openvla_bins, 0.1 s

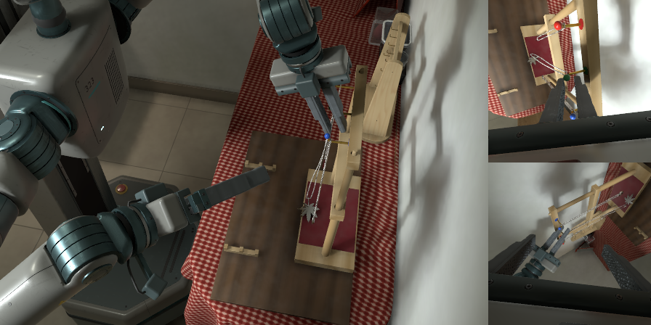R -16 38 786, 73 -28 62, -56 26 78, 128. L 172 -71 936, 42 60 68, 89 -11 -45, 18. Base. Camera 1113, 0 -59 -80

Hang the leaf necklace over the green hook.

128 128 128 128 128 128 255 126 126 125 128 128 128 37 128 128 128
